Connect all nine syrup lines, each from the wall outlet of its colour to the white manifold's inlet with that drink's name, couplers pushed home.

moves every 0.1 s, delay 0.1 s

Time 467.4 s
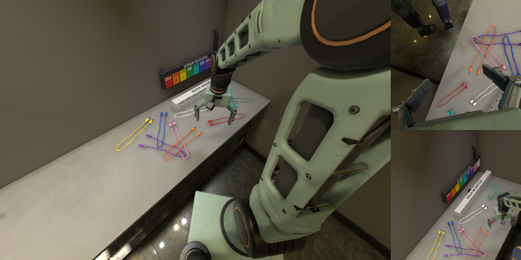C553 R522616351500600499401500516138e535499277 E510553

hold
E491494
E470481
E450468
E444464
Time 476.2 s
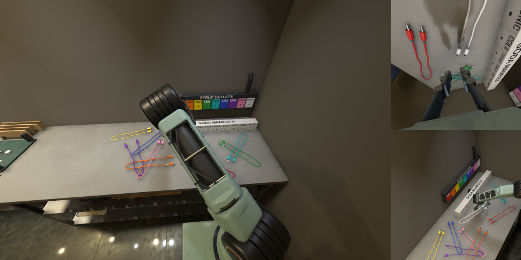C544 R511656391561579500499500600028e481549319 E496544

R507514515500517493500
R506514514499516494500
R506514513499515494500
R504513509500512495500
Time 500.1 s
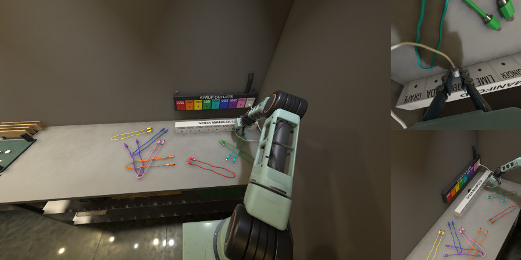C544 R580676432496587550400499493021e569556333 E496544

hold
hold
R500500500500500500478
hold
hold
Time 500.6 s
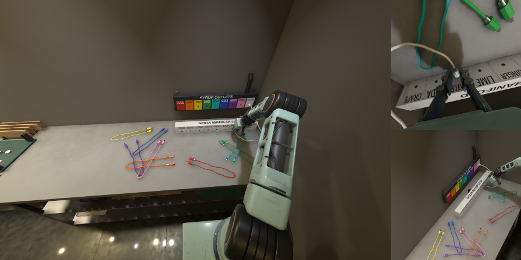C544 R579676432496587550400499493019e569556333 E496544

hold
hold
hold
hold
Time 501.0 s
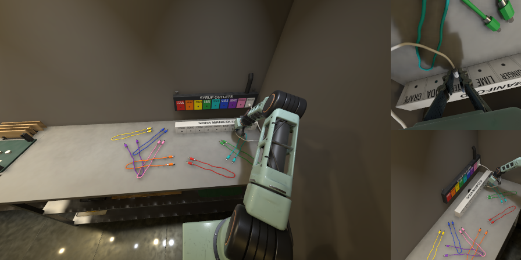C544 R579676432496587550400499493015e569556333 E496544

hold
R500498505501500500500
R499497509502501500500
R499496513503501500500
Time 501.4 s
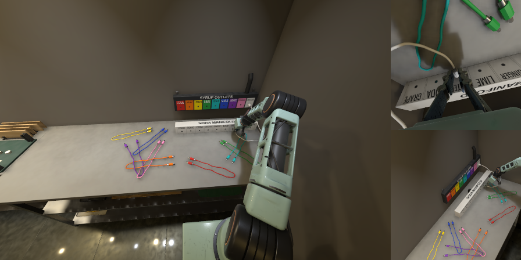C544 R579676433496587549400499493015e568556334 E496544

R499496517504501500500
R499496519505501500500
R499495521506501500500
R499495521
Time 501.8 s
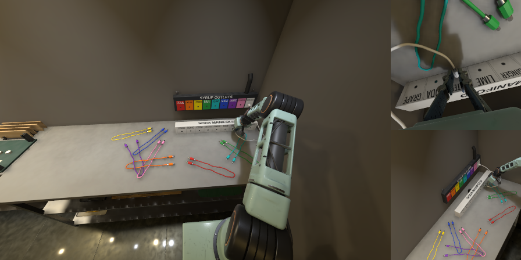C544 R579676434495587549400498494015e568557335 E496544

hold
hold
hold
R499497516
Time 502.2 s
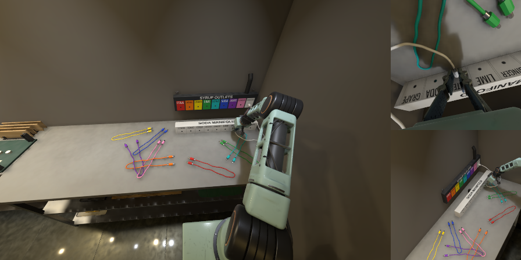C544 R579676435495587550400498494015e568558335 E496544

R499499513505500499500
R499499509503500499500
R500499504500500500500
R500499501499500500500
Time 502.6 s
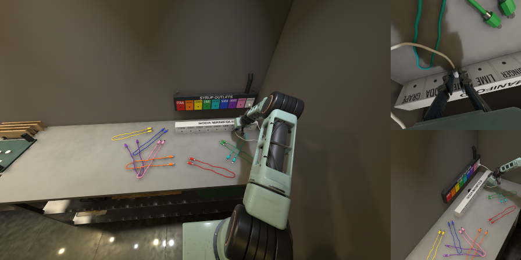C544 R579676434496587550400499494015e568557334 E496544

R500499499
hold
R500499498
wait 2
R500499498500500500514
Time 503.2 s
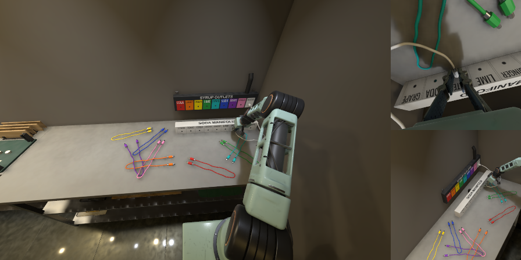C544 R579676434496587550400499494015e568557333 E496544

hold
hold
hold
hold
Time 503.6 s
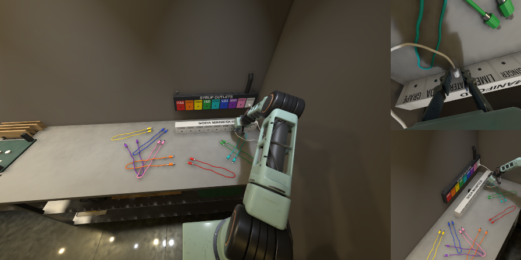C544 R579676433496587550400499494029e568557333 E496544

hold
R500495496
R501484489500498500500
R501472482500496500500
R501464476500495500500
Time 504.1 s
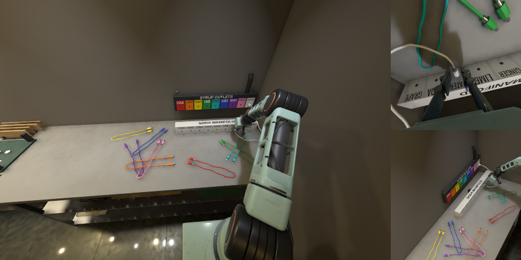C544 R580671430495587550400499492029e570550329 E496544

R498461472499494500500
R492462470499492500500
R482467470499489500500
R470474470499486500500
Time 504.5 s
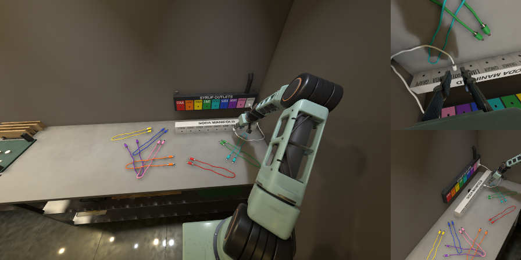C544 R577655418491587549402500482029e573534317 E496544

R460483471499484500500
R455491472500484500500
R453497473500483501500
R452501473499483501500
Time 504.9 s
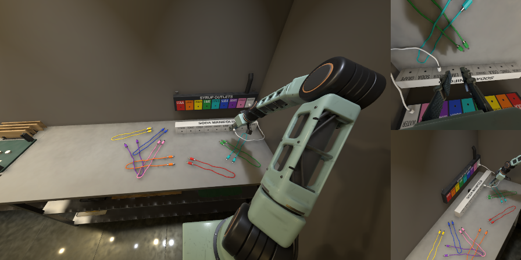C544 R560648406480587546408500460029e573526308 E496544

R452504473499483500500
R452506473500483500500
R453508473499483501500
R454509474499483501500
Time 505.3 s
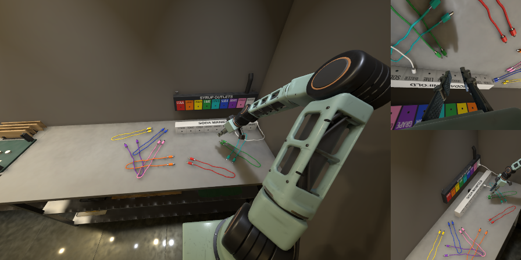C544 R539649394469587539421500438029e573525307 E496544

R454511475500484501500
R454512474500484500500
R455515473499483500500
R455517474500483500500
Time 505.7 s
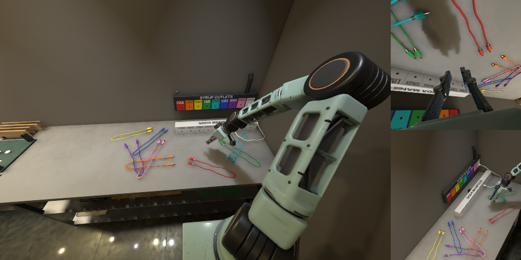C544 R519654383461587531439500421029e571527310 E496544

R459520476500484501500
R461522478500485501500
R469522483500487500500
R480520489500491500500
